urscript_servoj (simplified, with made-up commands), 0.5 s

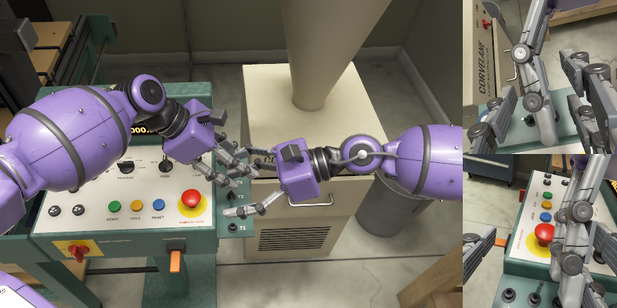R joints 115 42 -82 102 -45 22 -52, 476 289 979, -21 90 -38, 97 23 -1, 96. L joints -35 110 62 101 143 -59 110, 538 285 980, 15 -64 -75, -97 -23 0, 56. Torso joints 341. Camera 120 218 1534, 62 12 -78, 19 -98 0
right: servoj([2.0153, 0.7281, -1.4268, 1.7747, -0.7940, 0.3908, -0.9078])
right: rq_move(64)
left: servoj([-0.6168, 1.9246, 1.0739, 1.7646, 2.4940, -1.0378, 1.9139])
left: rq_move(144)
set_torso([0.341])

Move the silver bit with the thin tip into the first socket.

right: servoj([1.9423, 0.6398, -1.3382, 1.5521, -0.7585, 0.5425, -1.0346])
left: servoj([-0.7673, 2.0720, 1.1338, 1.5480, 2.6062, -1.0476, 1.7735])
